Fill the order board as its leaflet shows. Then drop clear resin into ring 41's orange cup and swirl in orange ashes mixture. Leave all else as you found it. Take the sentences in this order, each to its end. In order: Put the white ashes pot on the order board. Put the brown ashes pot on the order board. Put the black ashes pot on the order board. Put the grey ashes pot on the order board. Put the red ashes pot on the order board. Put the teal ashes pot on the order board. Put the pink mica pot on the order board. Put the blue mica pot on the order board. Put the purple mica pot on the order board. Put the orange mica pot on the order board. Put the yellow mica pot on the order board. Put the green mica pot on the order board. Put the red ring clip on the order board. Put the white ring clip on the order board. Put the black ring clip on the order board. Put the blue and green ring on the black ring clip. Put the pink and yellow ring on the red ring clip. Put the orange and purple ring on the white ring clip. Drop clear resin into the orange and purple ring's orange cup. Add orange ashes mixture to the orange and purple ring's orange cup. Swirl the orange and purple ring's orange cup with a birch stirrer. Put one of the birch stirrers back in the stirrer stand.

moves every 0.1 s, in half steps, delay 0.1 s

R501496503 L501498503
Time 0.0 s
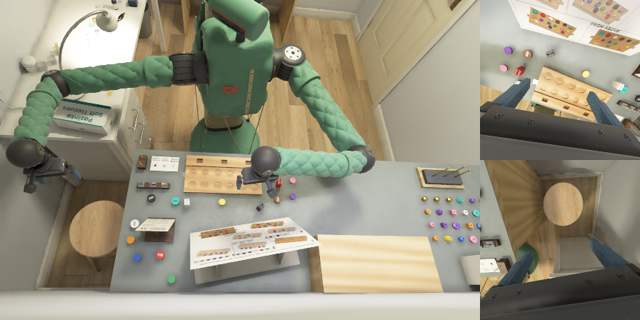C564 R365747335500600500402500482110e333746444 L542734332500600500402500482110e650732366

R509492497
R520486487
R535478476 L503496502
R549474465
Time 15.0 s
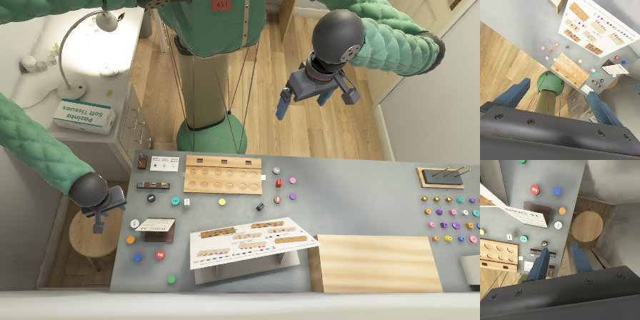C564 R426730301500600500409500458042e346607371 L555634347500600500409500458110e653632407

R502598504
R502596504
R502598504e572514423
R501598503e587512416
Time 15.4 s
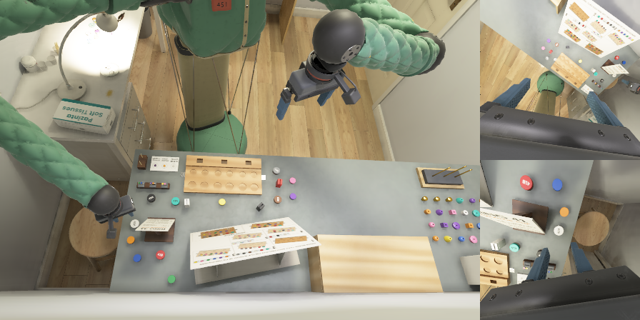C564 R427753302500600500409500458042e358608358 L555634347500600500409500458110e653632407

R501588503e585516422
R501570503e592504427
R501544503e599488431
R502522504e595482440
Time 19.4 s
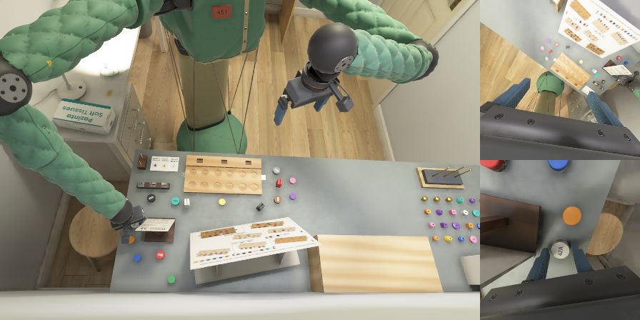C564 R428781303501600500409500458042e401605333 L555641347500600500409500458110e652639407

R502498504499500502485
R502496504
hold
hold
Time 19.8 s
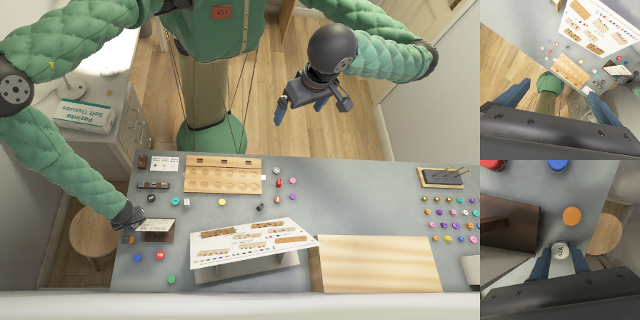C564 R428781302500600500409500458033e402605333 L555641347500600500409500458110e652639407

hold
R501482506
R500462507500500500493
R501438510
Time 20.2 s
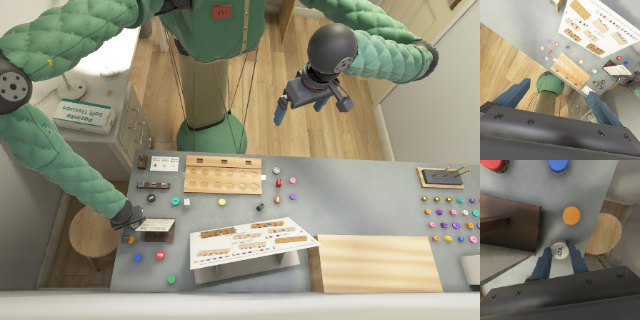C564 R427778303500600500409500458033e400602334 L555641347500600500409500458110e652639407

R501420513
R503406517
R506400521e460444543
R512402529e445454550
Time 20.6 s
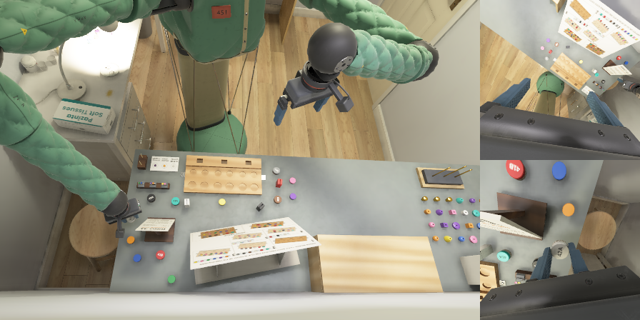C564 R428759306500600499409500458033e392586344 L555641347500600500409500458110e653639407

R517406535e445462550
R522412543e472454542
R530412549e496446536
R531416552e483456539
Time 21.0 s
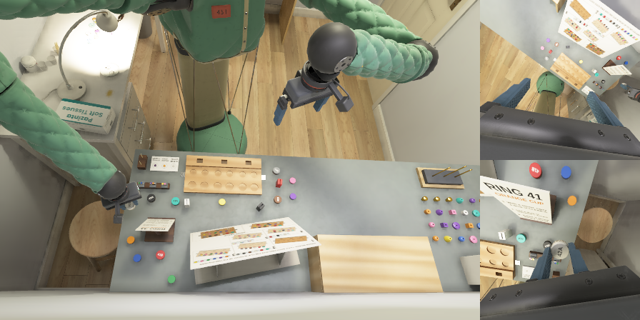C564 R432739314500600499409500458033e386572355 L555641347500600500409500458110e653639407

R532414553e458472549
R531414554
R528418552
R527424549e470480542
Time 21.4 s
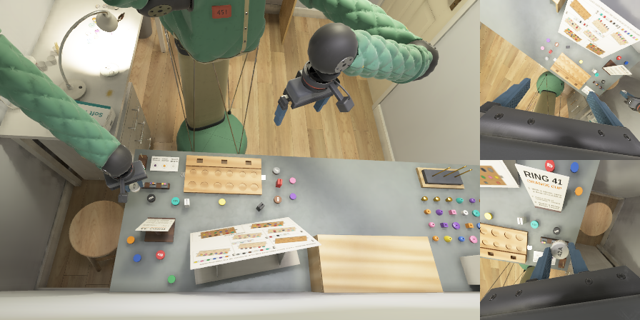C564 R438721325500600499409500458033e379561368 L555641347500600500409500458110e652639407

R526436541e456502538
R519450532
R513462523
R510478514
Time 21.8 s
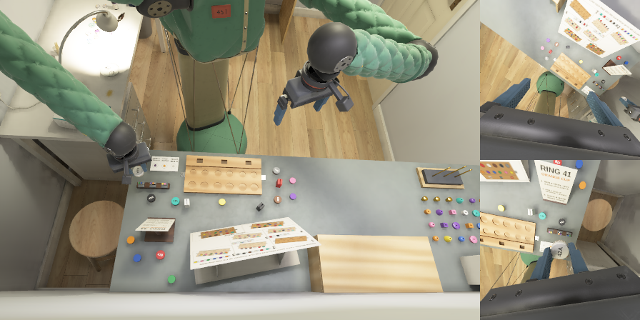C564 R443709333500600499409500458033e373558377 L555641347500600500409500458110e652639407

hold
R501496506
R499496504
hold
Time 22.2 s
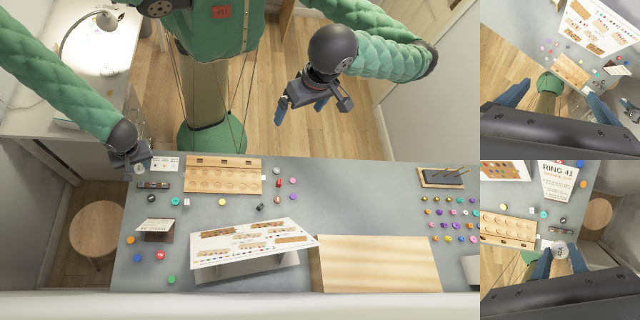C564 R443709333500600500409500458033e373557378 L555641347500600500409500458110e652639407

hold
hold
R498498503
hold
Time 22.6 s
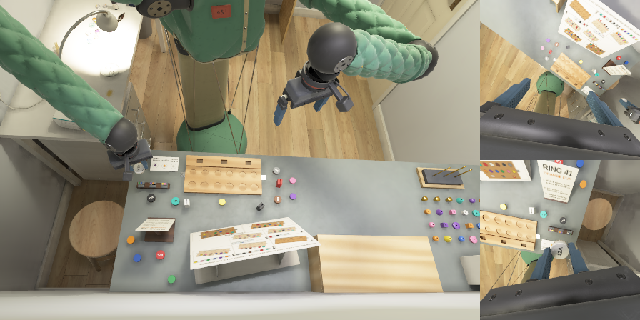C564 R443709333500600500409500458033e373557378 L555641347500600500409500458110e652639407

hold
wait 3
R498496503500502500500
R495494504
R491494506500502500500e489516495
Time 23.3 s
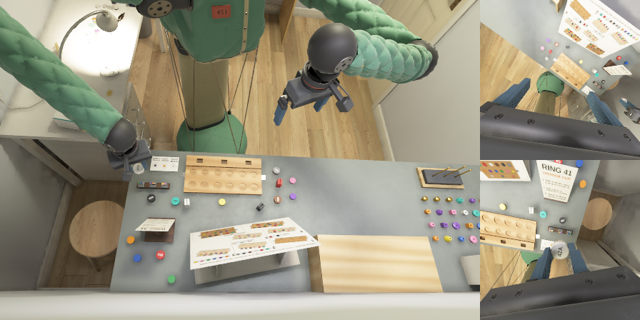C564 R442709333500600500409500459033e372557378 L555641347500600500409500458110e652639407

R487496506500504500500e483520496
R485496504500506500500e482520498
R483496503499506502500e481520499
R481496507499506502500e477522502
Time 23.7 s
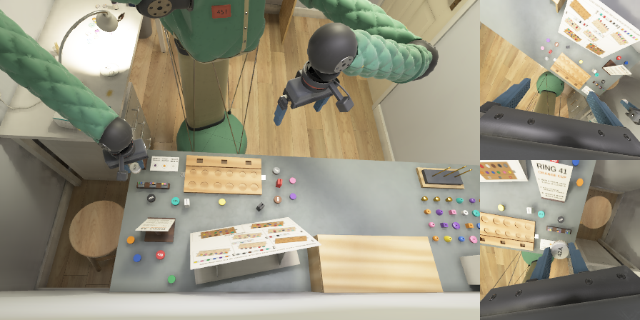C564 R439709333500600500407500462033e367559381 L555641347500600500409500458110e652639407

R480498508500508500500e473524504
R477498509500510500500e472526506
R477500509500510500500e468530508
R476502511500510500500e465534510
